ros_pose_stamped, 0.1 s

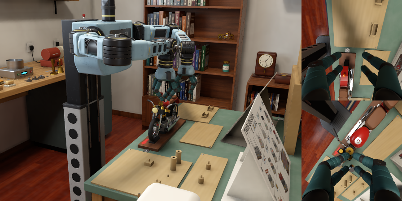R 357 -76 1005, -4 5 -100, 76 65 0, 6, tips 19 -12 130, 19 10 129, -19 14 130, -19 -14 130. L 359 226 966, 0 0 -100, 100 5 0, 47, tips 19 31 131, 19 -31 131, -19 -30 131, -19 31 131. Base. Camera 803 -1242 1370, -38 88 -29, 91 40 2
right_pose: {position: {x: 0.3570, y: -0.0761, z: 1.0052}, orientation: {x: -0.420, y: -0.907, z: -0.012, w: 0.030}}
right_gripper: {position: 0.0064}
right_thumb: {thumb_x: 0.0189, thumb_y: -0.0122, thumb_z: 0.1296}
right_index: {index_x: 0.0186, index_y: 0.0104, index_z: 0.1287}
right_middle: {middle_x: -0.0186, middle_y: 0.0142, middle_z: 0.1298}
right_ring: {ring_x: -0.0186, ring_y: -0.0143, ring_z: 0.1299}
left_pose: {position: {x: 0.3590, y: 0.2259, z: 0.9658}, orientation: {x: 0.690, y: 0.724, z: 0.001, w: 0.002}}
left_gripper: {position: 0.0466}
left_thumb: {thumb_x: 0.0187, thumb_y: 0.0314, thumb_z: 0.1311}
left_index: {index_x: 0.0186, index_y: -0.0314, index_z: 0.1311}
left_middle: {middle_x: -0.0186, middle_y: -0.0304, middle_z: 0.1307}
left_ring: {ring_x: -0.0186, ring_y: 0.0307, ring_z: 0.1307}
base: {forward: 0.0000, left: 0.0000, turn_left: 0.000}

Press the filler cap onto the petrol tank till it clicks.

right_pose: {position: {x: 0.3328, y: -0.0216, z: 1.0138}, orientation: {x: -0.481, y: -0.876, z: -0.018, w: 0.032}}
right_gripper: {position: 0.0062}
right_thumb: {thumb_x: 0.0189, thumb_y: -0.0121, thumb_z: 0.1296}
right_index: {index_x: 0.0186, index_y: 0.0108, index_z: 0.1288}
right_middle: {middle_x: -0.0186, middle_y: 0.0104, middle_z: 0.1289}
right_ring: {ring_x: -0.0186, ring_y: -0.0104, ring_z: 0.1289}
left_pose: {position: {x: 0.3589, y: 0.2259, z: 0.9657}, orientation: {x: 0.690, y: 0.724, z: 0.001, w: 0.003}}
left_gripper: {position: 0.0462}
left_thumb: {thumb_x: 0.0186, thumb_y: 0.0319, thumb_z: 0.1310}
left_index: {index_x: 0.0186, index_y: -0.0319, index_z: 0.1310}
left_middle: {middle_x: -0.0186, middle_y: -0.0298, middle_z: 0.1306}
left_ring: {ring_x: -0.0186, ring_y: 0.0310, ring_z: 0.1307}
base: {forward: -0.0001, left: 0.0000, turn_left: 0.000}
